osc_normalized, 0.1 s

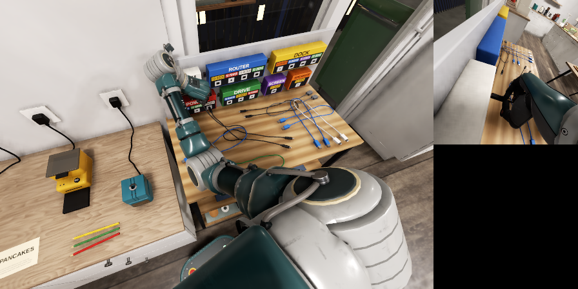R 586 -287 167, 21 -11 -97, -49 -87 -1, 0, tips 16 37 107, 19 53 108, 7 44 66, -10 42 59, -22 41 54. Base. Head -34 57. Camera 112 -42 663, 44 -30 -84, -57 -83 0

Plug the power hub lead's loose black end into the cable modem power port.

[0.000, 0.004, 0.000, 0.000, 0.000, 0.000, 1.00, 0.000, 0.000, 0.000, 0.000, 0.000, 0.000, 0.000, 0.000, 0.016, 0.002, -0.001, 0.011, 0.000, 0.000, 0.000, 0.000, 0.000, 0.000, 0.000, 0.000]
